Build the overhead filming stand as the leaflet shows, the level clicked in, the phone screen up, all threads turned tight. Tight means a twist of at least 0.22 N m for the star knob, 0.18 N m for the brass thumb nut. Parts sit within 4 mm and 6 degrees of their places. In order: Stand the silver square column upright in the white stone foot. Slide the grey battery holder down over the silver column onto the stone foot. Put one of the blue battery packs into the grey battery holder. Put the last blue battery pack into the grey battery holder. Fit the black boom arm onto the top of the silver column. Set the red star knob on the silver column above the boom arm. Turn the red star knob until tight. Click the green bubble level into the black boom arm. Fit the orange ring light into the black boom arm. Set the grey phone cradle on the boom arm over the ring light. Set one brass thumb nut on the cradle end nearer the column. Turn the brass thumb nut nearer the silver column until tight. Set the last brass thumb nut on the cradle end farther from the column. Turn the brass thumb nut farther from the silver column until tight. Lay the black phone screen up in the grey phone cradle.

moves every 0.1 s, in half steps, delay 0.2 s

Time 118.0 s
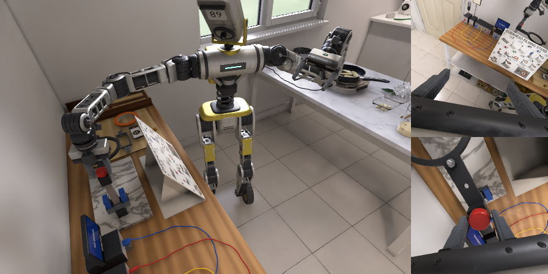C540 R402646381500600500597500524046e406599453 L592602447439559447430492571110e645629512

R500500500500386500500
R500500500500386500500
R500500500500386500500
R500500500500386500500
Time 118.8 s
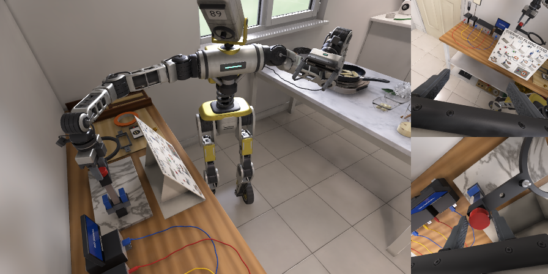C540 R402645381500600500477500597046e406599452 L592602447439559447430492571110e645629512

R500500500498386501500
R500500500500386500500
R500500500500386500500
R500500500500386500500e500494500 Le502500499
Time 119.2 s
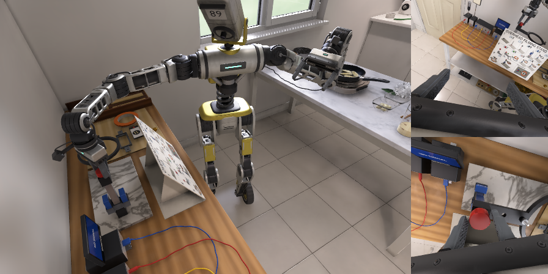C540 R402645381500600500412500548046e406599453 L592602447439559447430492571110e645629512

R500500500500388500500
R500500500500388500500
R500500500500386500500
R500500500500386500500
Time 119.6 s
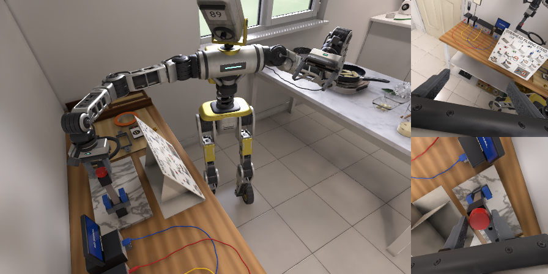C540 R402646381500600500403500478046e406598452 L592602447439559447430492571110e645629512

R500500500500386500500
R500500500500386500500
R500500500500386500500
R500500500500386500500
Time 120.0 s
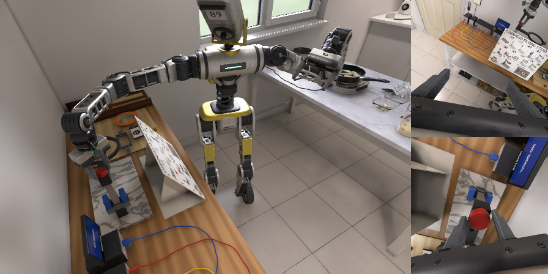C540 R402645381500600500460500408046e406599452 L592602447439559447430492571110e645629512

R500500500500386500500
R500500500500386500500e502492499
R500500500500386500500
R500500500500386500500
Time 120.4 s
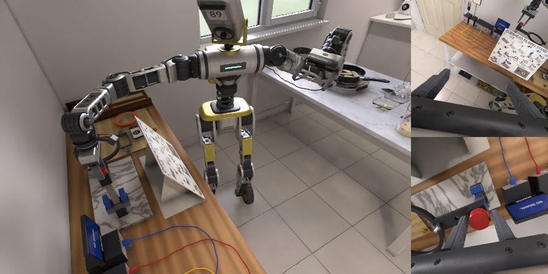C540 R402645381500600500541500409046e406599452 L592602447439559447430492571110e645629512

R500500500500394500500
R500500500500432500500
hold
hold
